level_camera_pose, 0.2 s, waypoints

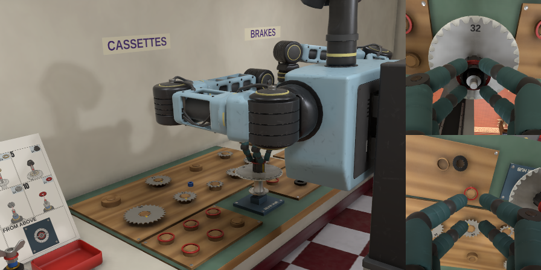R 249 320 1256, 0 100 0, -52 0 -85, 12, tips 18 -14 131, 19 14 131, -19 14 131, -19 -14 131. L 146 386 1145, 0 100 0, 65 0 76, 12, tips 20 13 130, 19 -14 131, -19 -15 131, -19 16 131. Base. Camera 530, -1 27 96, 100 4 0
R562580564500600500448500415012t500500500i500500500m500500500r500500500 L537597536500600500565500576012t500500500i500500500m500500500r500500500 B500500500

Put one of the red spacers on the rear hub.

Ri500499500r500501500 L536599536500600500565500576000t499492497i500514494m500513494r500486494
